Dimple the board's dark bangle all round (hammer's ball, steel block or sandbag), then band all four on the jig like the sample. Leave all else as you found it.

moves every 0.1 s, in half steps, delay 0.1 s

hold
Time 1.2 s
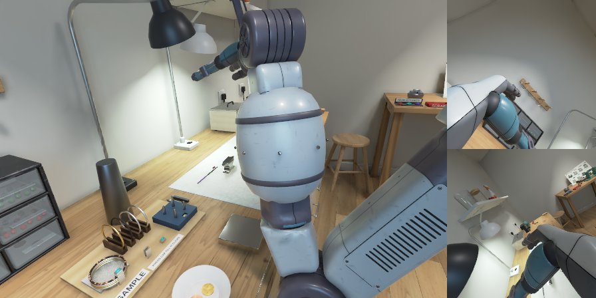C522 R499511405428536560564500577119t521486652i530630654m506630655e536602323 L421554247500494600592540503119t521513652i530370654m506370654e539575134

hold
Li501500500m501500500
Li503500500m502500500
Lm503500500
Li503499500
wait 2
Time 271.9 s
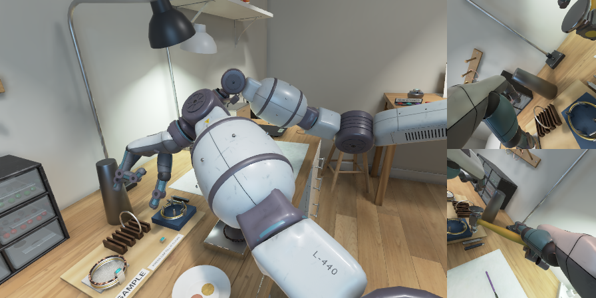C522 R473572442486599505401487492000t583619597i533554571m507554566e609567437 L445573366461585464589524462056t522494654i521390655m509445593e538564276

L464536511
L473532510497502502500e500500512
L485518507
hold
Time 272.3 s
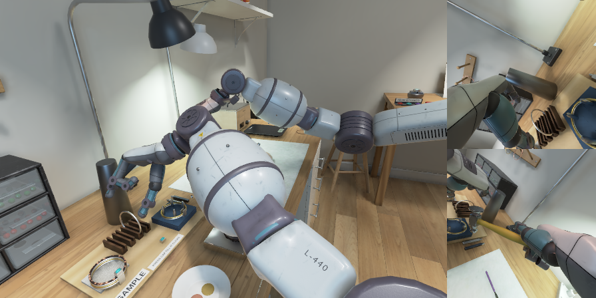C522 R473572442487599505401487492000t583619597i533554571m507554566e609567437 L439579367457581460587525457056t522494654i521390655m509445593e539564278

hold
hold
hold
L502518499
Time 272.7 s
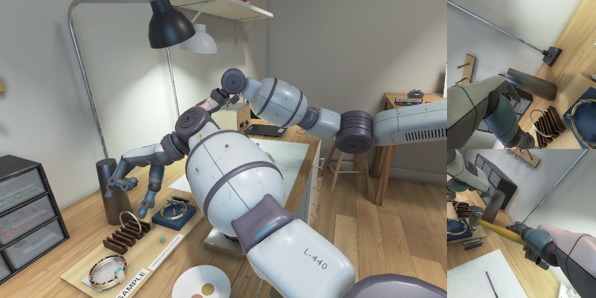C522 R473572442486599505401487492000t583619597i533554571m507554566e609567437 L438580367456581460587525457056t522494654i521390655m509445593e538564279

L503536501
L503548501
L501542502501500502500
L502536499
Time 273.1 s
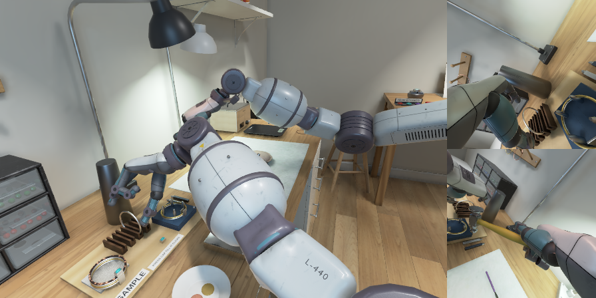C522 R473572442486599505401487492000t583619597i533554571m507554566e609567437 L439587368457581460587525457056t522494654i521390655m509445593e539567278

L502532499
L500526500
L500524500
L500516500
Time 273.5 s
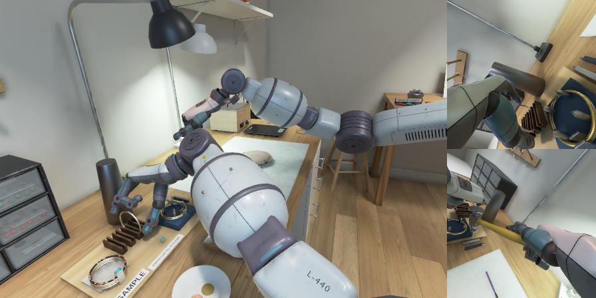C522 R473572442486599505401487492000t583619597i533554571m507554566e609567437 L439593368456581461586526457056t522494654i521390655m509445593e541570278

hold
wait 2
Lt500498500i500503500
Lt500496500i500504500
Li500504500
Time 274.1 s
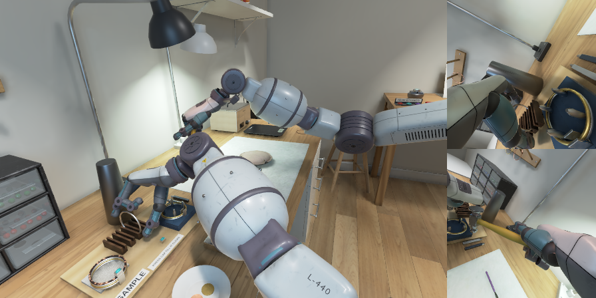C522 R473572442486599505401487492000t583619597i533554571m507554566e609567437 L439594368456581461586526457056t522494654i521390655m509445593e541571278

Lt500497500i500504500
Lt500497500i500504500
Lt500497500i500504500
Lt500497500i500504500
Lt500497500i500499500
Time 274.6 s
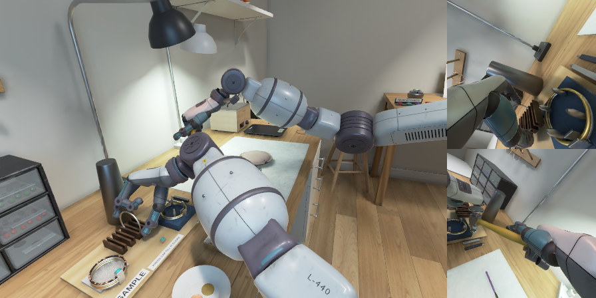C522 R473572442486599505401487492000t583619597i533554571m507554566e609567437 L439594368456581461586526457049t522490654i522396655m509445593e541571278

Lt500496500i500499500
hold
Lt500501500
Lt500498500i500504500m500501499
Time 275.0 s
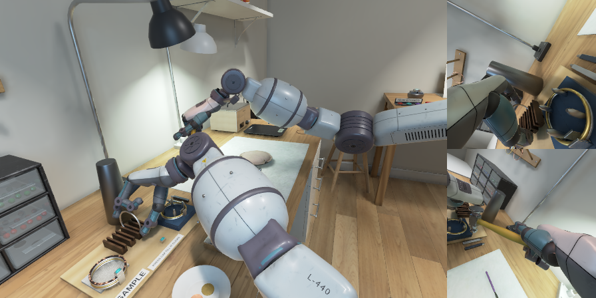C522 R473572442486599505401487492000t583619597i533554571m507554566e609567437 L439594368456581461586526457045t522486654i521395655m509445593e541571278

Lt500497500i501505500m500501496
hold
Lt500495500i501505500m500500496
Li500504500m500500496
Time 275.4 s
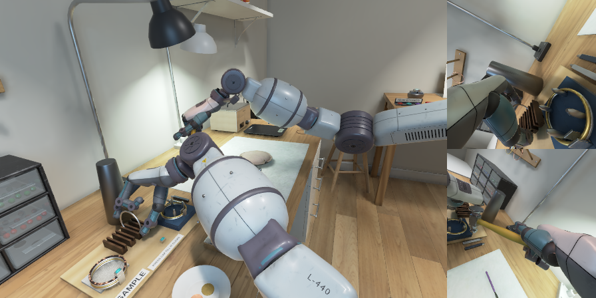C522 R473572442486599505401487492000t583619597i533554571m507554566e609567437 L439594368456581461586526457044t522486654i522397655m509446590e541571278

Lm500500496
Lm500500496
Lm500499497
L500498500
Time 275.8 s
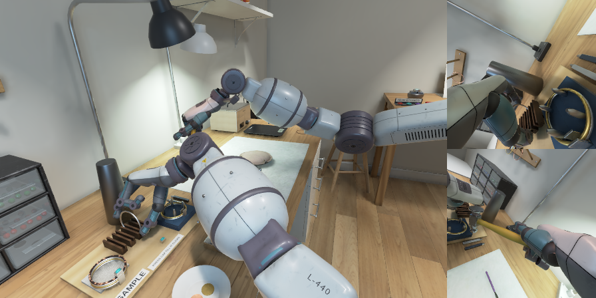C522 R473572442486599505401487492000t583619597i533554571m507554566e609567437 L439594368456581461586526457044t522486654i522397655m509446584e541571278

L500482500e496486498
L502462499e492478498
L502438499e490470499
L510428496499500498500e489472497
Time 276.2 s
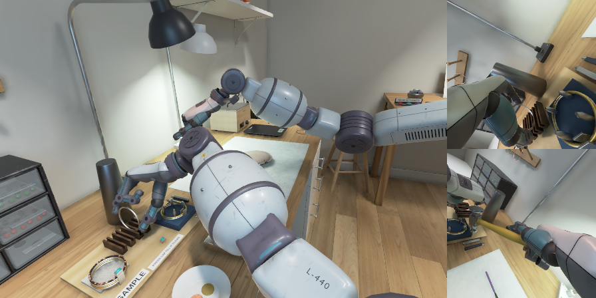C522 R473572442486599505401487492000t583619597i533554571m507554566e609567437 L439590367456581461586526457044t522486654i522397655m509445583e540569278

L534428486e492478479
L561440473502500499500e496492455
L576454464508498497500e503506441
L579468467516496495500e507516444
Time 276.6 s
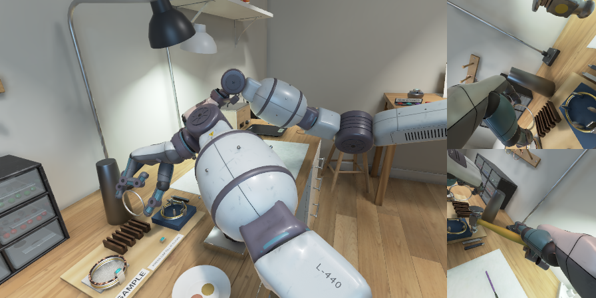C522 R473572442487599505401487492000t583619597i533554571m507554566e609567437 L447576364456581462586526457044t522486654i522397655m509445583e539565273

L556486484526494493500e510522463
L526498500534492490500
L507506512537490488500
L502508515537490488500
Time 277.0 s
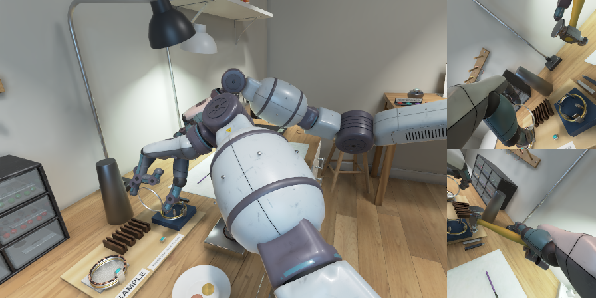C522 R473571442486599505401487492000t583619597i533554571m507554566e609567437 L457574362460588474589529464044t522486654i522397655m509445583e541569265

L504508514537490491500
L503506512537490491500
L506508513537492491500
L503508512537492491500e515530490
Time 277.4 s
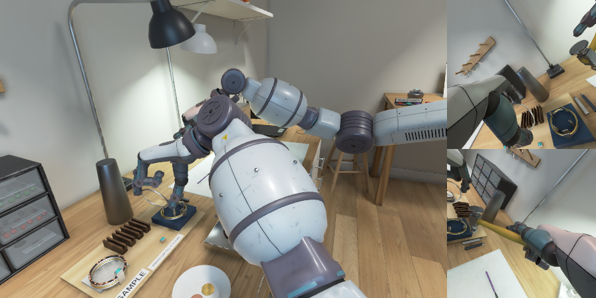C522 R473572442486599505401487492000t583619597i533554571m507554566e609567437 L458576366469595498593530480044t522486654i522397655m509445583e543576265

L503510512538492493500e517532489
L503508512540490492500e519536493
L506510513539492490500
L506508513537492491500
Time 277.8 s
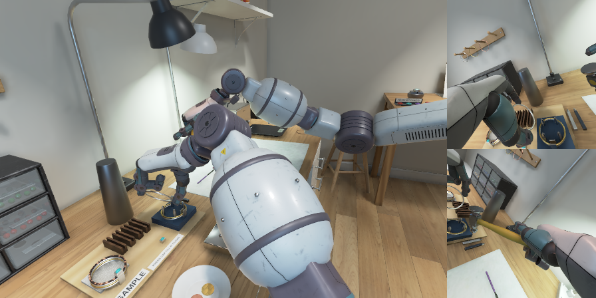C522 R473572442486599505401487492000t583619597i533554571m507554566e609567437 L459577369474595519596528491044t522486654i522397655m509445583e546582264

L504510514537492491500
L505512516540490492500
L504512514540490492500
L506510513538492493500
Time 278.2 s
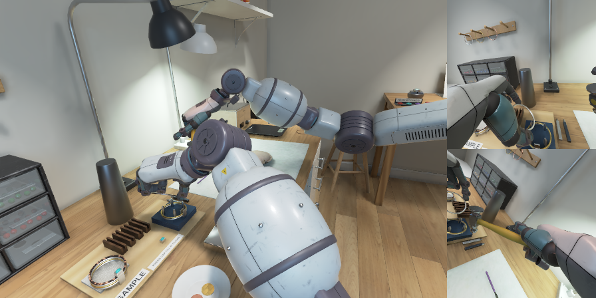C522 R473572442486599505401487492000t583619597i533554571m507554566e609567437 L460579373479588542598522504044t522486654i522397655m509445583e551591264

L506510513537492491500e529540501
L507512515537492491500e530542502
L505514516539490490500e533546508
L505516516540490492500
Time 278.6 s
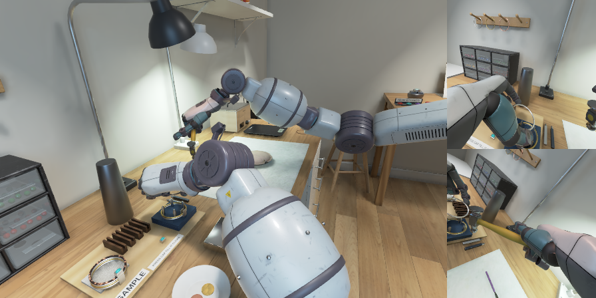C522 R473572442486599505401487492000t583619597i533554571m507554566e609567437 L461580377481576562598513514044t522486654i522397655m509445583e557599265

L505518516538492493500
L507526515533492493500
L505540511523494495500
L503550505
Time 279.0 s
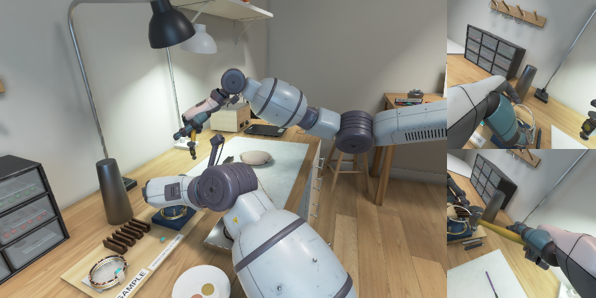C522 R473572442486599505401487492000t583619597i533554571m507554566e609567437 L462583380481559579597502522044t522486654i522397655m509445583e565609267

L500536500
Lt502496500
hold
L500500500500500500500
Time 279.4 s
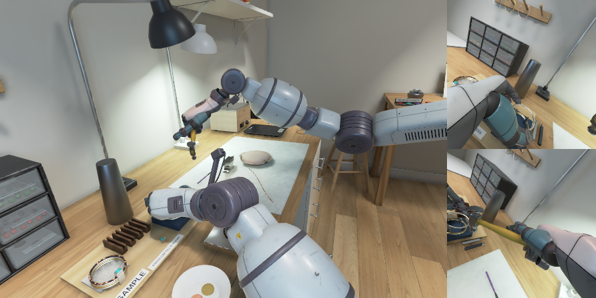C522 R473572442487599505401487492000t583619597i533554571m507554566e609567437 L462590381480555581597500524044t522486654i522397655m509445583e569613268

L500500500
L500504500504500500500
L502506496509500499500
L501512494512500500500t499495499
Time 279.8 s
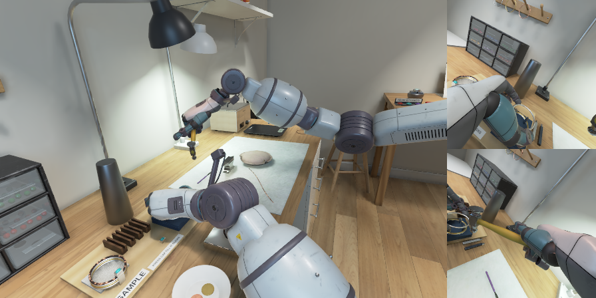C522 R473572442486599505401487492000t583619597i533554571m507554566e609567437 L462591381480554582597500524044t523486654i522397655m509445583e569614268

L501512494510500501500
L501514497
L502512499503500501500
L500512500e503502493
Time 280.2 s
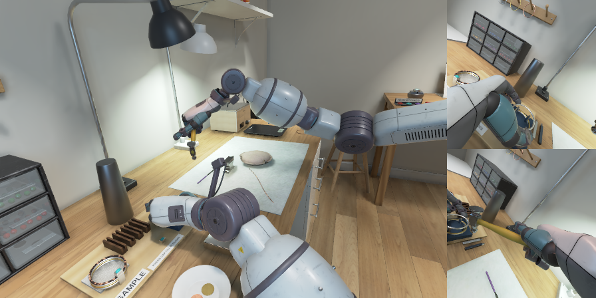C522 R473572442486599505401487492000t583619597i533554571m507554566e609567437 L462593380480549585597499524044t522485653i521397655m509445583e572616267

L500512500
L500510500
L503512501
L501510502
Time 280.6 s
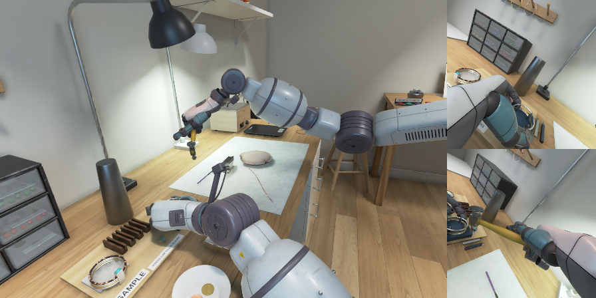C522 R473572442486599505401487492000t583619597i533554571m507554566e609567437 L462595380480549585597499524044t522485653i521397655m509445583e573617266

L500510500
hold
hold
hold
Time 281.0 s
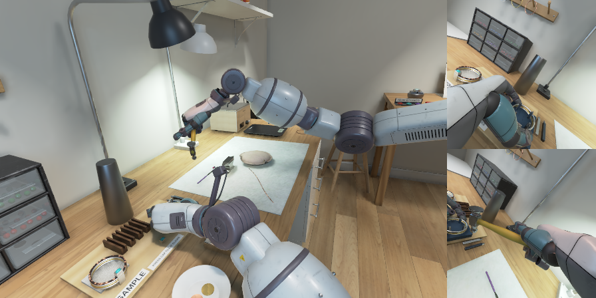C522 R473572442486599505401487492000t583619597i533554571m507554566e609567437 L462597380480549585597499523044t522485653i522397655m509445583e574618266

L500502500t501497500i500503500
Lt500504501i499497501m500500501
Lt500515502i500484501m500501504
Lt500520500i500480499m500500507
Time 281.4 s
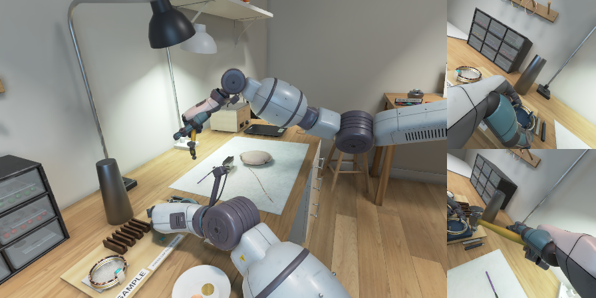C522 R473572442486599505401487492000t583619597i533554571m507554566e609567437 L462597380480549585597499523045t522486653i522396655m509445583e574618266

L500502500t500519499i500479497m500500507
Lt500514497m500500506
Lt499510498i500493498
hold
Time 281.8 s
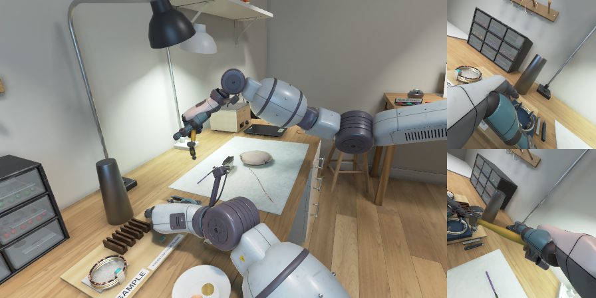C522 R473572442487599505401487492000t583619597i533554571m507554566e609567437 L462597380480549585597499524081t522510653i521371653m509446592e574618266

hold
L500488500t500494501i500501500
L500476500t500490501i500504501
L500450500t500488501i500506501
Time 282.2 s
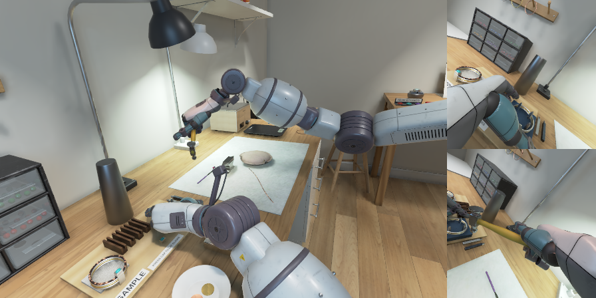C522 R473572442486599505401487492000t583619597i533554571m507554566e609567437 L463597380480549585597498524083t521513652i521374654m509446593e574618266

L502434499t500489501i500506500
L510428496491504501500t500489500i500507499e464464492
L521442492479510501500t500489500
L530462488470514505500t500490499
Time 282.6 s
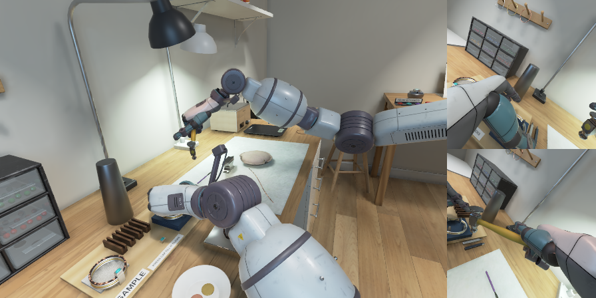C522 R473572442486599505401487492000t583619597i533554571m507554566e609567437 L463585380481550584597499523062t521498653i522386657m509446593e569614267

L536486487467516504500t501490495i500503499
L539498487465516505500t502489487i500506500
L538498485465516505500t502489483i499510496
L538500485463516505500i500510491
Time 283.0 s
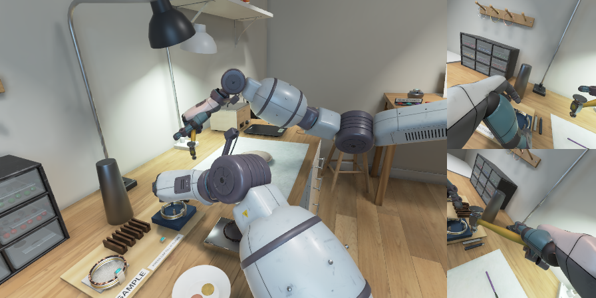C522 R473572442486599505401487492000t583619597i533554571m507554566e609567437 L470581377486567573599506513045t522484648i522391655m509446593e563606260

L539498487464516503500t501494491i502510486
L539498487464516503500t500493496i503508484
L540500489464518503500t500490498i502509489e472458482
L537498488463518505500t500489499i502509494
